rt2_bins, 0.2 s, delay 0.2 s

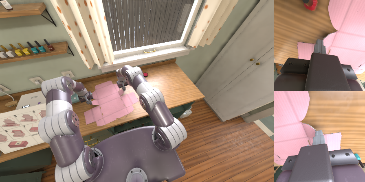R 582 -72 53, 0 -1 -100, 16 -99 1, 0. L 531 243 54, 1 1 -100, 16 -99 -1, 0. Base. Camera 12 -22 813, 55 -18 -81, -31 -95 0

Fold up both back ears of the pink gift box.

0 126 149 120 142 130 128 255 132 108 119 115 125 128 254 128 128 128
